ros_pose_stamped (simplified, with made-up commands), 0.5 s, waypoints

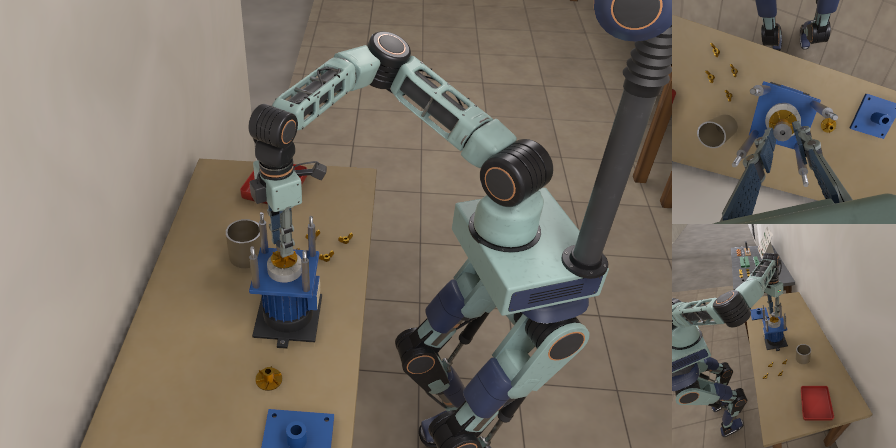R 492 -70 238, 0 -1 -100, -22 98 -1, 32. Base. Camera 649 969 1212, -19 -72 -66, -97 25 0
pose: {position: {x: 0.4924, y: -0.0701, z: 0.2382}, orientation: {x: 0.108, y: -0.994, z: 0.005, w: 0.003}}
gripper: {position: 0.0323}
base: {forward: 0.0000, left: 0.0000, turn_left: 0.000}

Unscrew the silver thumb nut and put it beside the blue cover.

pose: {position: {x: 0.4929, y: -0.0692, z: 0.2369}, orientation: {x: 0.009, y: -1.000, z: 0.004, w: 0.002}}
gripper: {position: 0.0430}
base: {forward: -0.0001, left: 0.0002, turn_left: 0.000}
